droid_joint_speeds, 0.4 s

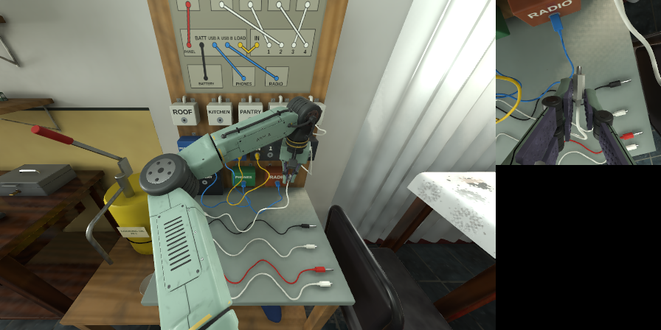R joints -34 106 72 98 -100 -100 -49, 727 -150 218, 17 -3 -98, -30 -95 -3, 12. Torso joints 608. Base. Head 0 33. Camera 245 0 578, 84 0 -54, 0 -100 0

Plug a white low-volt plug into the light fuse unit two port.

[0.30, 0.14, 0.15, -0.76, 0.05, -0.06, -0.19, 1.00, 0.000, 0.000, 0.000, 0.000, 0.00, 0.00]
